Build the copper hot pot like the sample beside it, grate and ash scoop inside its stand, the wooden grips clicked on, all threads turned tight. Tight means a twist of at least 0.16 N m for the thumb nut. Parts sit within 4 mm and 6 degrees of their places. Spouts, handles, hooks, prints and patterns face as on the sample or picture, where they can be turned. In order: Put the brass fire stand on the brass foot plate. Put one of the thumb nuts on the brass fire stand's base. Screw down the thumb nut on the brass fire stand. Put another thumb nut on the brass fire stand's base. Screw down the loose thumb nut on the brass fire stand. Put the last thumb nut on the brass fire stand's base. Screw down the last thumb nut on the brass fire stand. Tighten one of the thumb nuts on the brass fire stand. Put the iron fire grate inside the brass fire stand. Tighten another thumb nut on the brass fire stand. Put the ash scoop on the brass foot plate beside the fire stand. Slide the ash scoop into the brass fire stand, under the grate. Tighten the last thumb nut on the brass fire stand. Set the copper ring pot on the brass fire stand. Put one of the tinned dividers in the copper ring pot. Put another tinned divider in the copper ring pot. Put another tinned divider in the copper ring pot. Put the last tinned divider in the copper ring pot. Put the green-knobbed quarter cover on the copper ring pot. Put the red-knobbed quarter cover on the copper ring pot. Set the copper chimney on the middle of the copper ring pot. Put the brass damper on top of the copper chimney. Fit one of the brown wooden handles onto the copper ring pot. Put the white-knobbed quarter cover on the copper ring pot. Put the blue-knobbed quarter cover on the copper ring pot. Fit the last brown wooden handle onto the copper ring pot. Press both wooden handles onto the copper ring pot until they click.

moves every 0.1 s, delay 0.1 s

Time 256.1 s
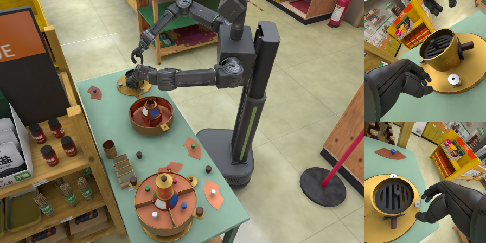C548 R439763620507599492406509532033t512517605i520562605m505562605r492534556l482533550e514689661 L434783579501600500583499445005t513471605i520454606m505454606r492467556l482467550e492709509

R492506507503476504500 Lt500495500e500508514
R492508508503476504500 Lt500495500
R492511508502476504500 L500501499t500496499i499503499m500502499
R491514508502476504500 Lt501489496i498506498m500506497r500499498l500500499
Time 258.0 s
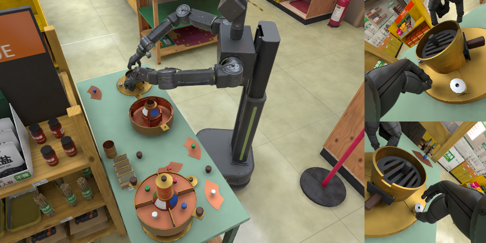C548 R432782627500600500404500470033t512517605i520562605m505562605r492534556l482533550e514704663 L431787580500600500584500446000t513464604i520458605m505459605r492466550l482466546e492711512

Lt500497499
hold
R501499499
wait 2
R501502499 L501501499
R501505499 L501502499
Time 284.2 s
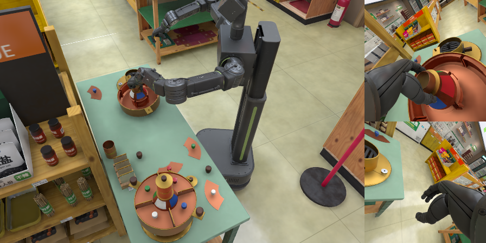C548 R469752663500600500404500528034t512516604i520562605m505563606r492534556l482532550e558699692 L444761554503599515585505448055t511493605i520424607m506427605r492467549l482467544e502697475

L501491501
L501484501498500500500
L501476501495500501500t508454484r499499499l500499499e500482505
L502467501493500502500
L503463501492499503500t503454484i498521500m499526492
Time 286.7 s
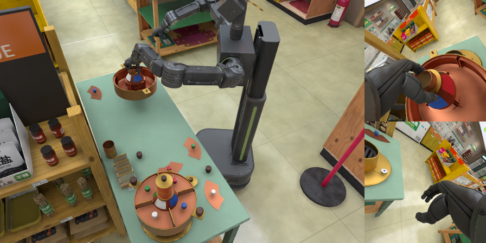C548 R469752663500600500404500528034t512516604i520562605m505563606r492534556l482532550e559699693 L441737565502600502582499443055t515492605i520422607m503427606r491464547l482465542e499683487

L487485554504508499500e485509551
L488487553504508499500e487511552
L489490549504507500500e489513551
L490492544503506500500e492514550
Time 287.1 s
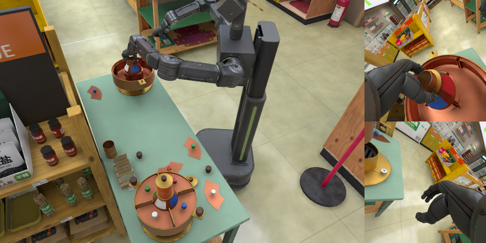C548 R469752663500600500404500528034t512516604i520562605m505563606r492534556l482532550e559699693 L437734583504600505577500436055t515492605i520422607m503427606r491464547l482465542e495686502

L491495537502506500500e496514545
L493497532502505500500e498514541
L495500526502504500500e499514536
L496502520502503500500e500514530
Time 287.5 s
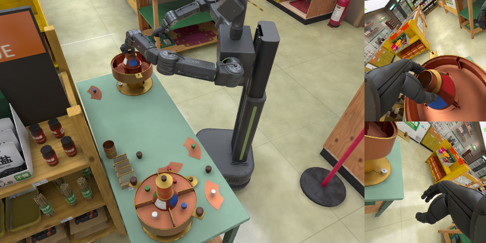C548 R469752663500600500404500528034t512516604i520562605m505563606r492534556l482532550e559699693 L433734597506600506572500431055t515492605i520422607m503427606r491464547l482465542e493690517

L499503513e500511522
L500503507e501508514
Le501503508
L502497499
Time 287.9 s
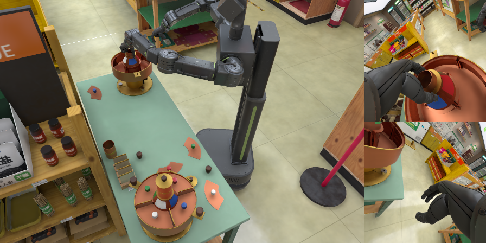C548 R469752663500600500404500528034t512516604i520562605m505563606r492534556l482532550e559699693 L432737603506599508570501429055t515492605i520422607m503427606r491464547l482465542e493694524

hold
hold
hold
hold
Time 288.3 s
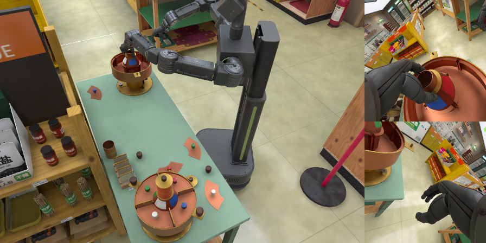C548 R469752663500600500404500528034t512516604i520562605m505563606r492534556l482532550e559699693 L432738603506600508570501429055t515492605i520422607m503427606r491464547l482465542e493694524

L504493498
L505492497
hold
hold
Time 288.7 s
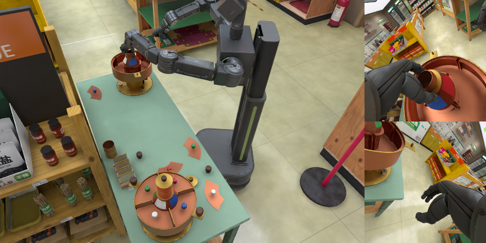C548 R469752663500600500404500528034t512516604i520562605m505563606r492534556l482532550e559699693 L432738603506600508570501429055t515492605i520422607m503427606r491464547l482465542e493694524

hold
hold
hold
L503494500
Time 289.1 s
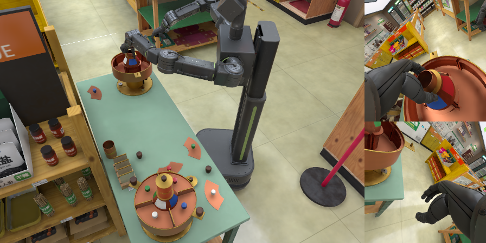C548 R469752663500600500404500528034t512516604i520562605m505563606r492534556l482532550e559699693 L432738603506600508570501429055t515492605i520422607m503427606r491464547l482465542e493694523

L504495501501501501500
L505497502
L504498501
L504500499
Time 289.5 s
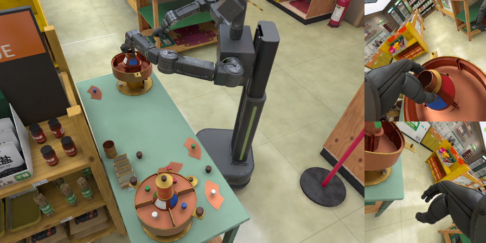C548 R469752663500600500404500528034t512516604i520562605m505563606r492534556l482532550e559699693 L432738603506600508570502428055t515492605i520422607m503427606r491464547l482465542e493694524

L503500498
L503501498
L503501498
L503501498
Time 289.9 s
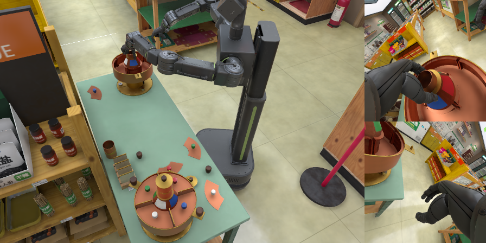C548 R469752663500600500404500528034t512516604i520562605m505563606r492534556l482532550e559699693 L433740604506599508570502428055t515492605i520422607m503427606r491464547l482465542e493695523

L502500498
L501500497
L500500496
L500500495
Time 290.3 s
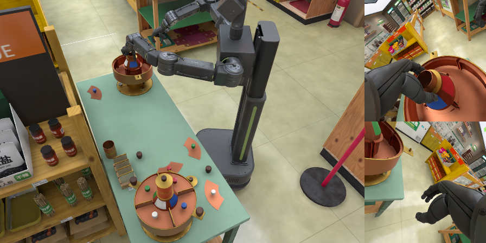C548 R469752663500600500404500528034t512516604i520562605m505563606r492534556l482532550e559699693 L432743604506599508570502428055t515492605i520422607m503427606r491464547l482465542e493697523

L500499495
hold
hold
L502498498
